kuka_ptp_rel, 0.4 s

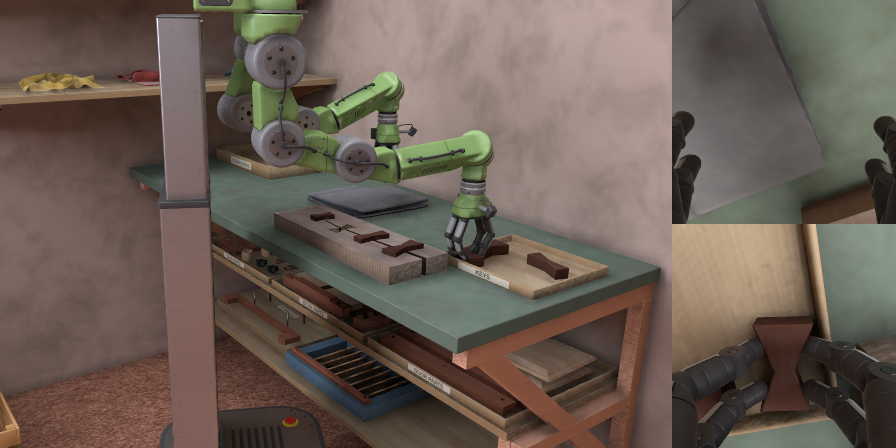R joints -7 1 61 35 139 120 -48, 555 -137 856, 0 0 -100, -97 -25 0, 27, tips 18 -21 147, 18 22 147, -18 21 147, -18 -21 147. L joints 20 -21 84 49 60 -147 129, 459 337 948, 0 0 -100, 0 -100 0, 126, tips 18 74 147, 18 -74 147, -18 -74 147, -18 74 147. Torso joints 731. Base. Camera -53 -1697 1425, 17 94 -29, 99 -17 1

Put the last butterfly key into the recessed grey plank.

R: PTP_REL {A1 -0.14, A2 -0.87, A3 3.03, A4 -0.73, A5 -1.38, A6 2.34, A7 -0.73}
R: GRIP(10.2)
R: SET_thumb({thumb_x -0.2, thumb_y 5.5, thumb_z -1.7})
R: SET_index({index_x 0.0, index_y -7.5, index_z -1.6})
R: SET_middle({middle_x 0.0, middle_y -8.2, middle_z -2.6})
R: SET_ring({ring_x 0.0, ring_y 7.3, ring_z -2.4})
L: PTP_REL {A1 0.04, A2 0.30, A3 -1.76, A4 1.52, A5 0.10, A6 -0.10, A7 0.04}
SET_torso({t1 4.4})
